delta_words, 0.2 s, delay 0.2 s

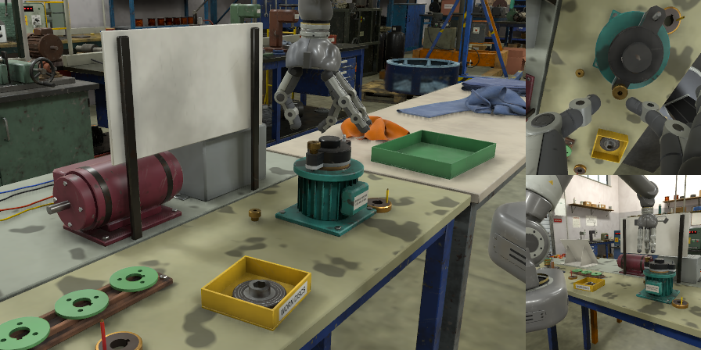R 101 256 1154, -2 100 2, 96 3 -29, 36, tips 0 -31 175, 30 116 164, 0 29 178, -30 118 163. Camera 495, 0 31 95, 100 -1 0

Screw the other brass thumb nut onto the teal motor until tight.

R left 63 up 27 away 10 tipaway 14 ccw 39 tipleft 6 open 1t500500501i500508492m500500500r500504496
